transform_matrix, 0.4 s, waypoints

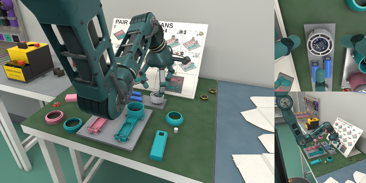R 457 126 73, 0 0 -100, -99 12 0, 72, tips 0 -44 152, 38 22 152, -38 22 153. Base. Camera -22 -266 422, 59 62 -51, 72 -69 0
matrix: -0.116 -0.993 -0.002 0.457 -0.993 0.116 0.001 0.126 0.000 0.002 -1.000 0.073; gripper: 0.072; thumb: 0.000 -0.044 0.152; index: 0.038 0.022 0.152; middle: -0.038 0.022 0.153
base: 0.000 0.000 0.000

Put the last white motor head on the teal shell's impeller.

matrix: -0.116 -0.993 0.002 0.457 -0.993 0.116 0.000 0.127 0.000 -0.002 -1.000 0.057; gripper: 0.063; thumb: 0.000 -0.039 0.152; index: 0.034 0.020 0.152; middle: -0.034 0.019 0.153
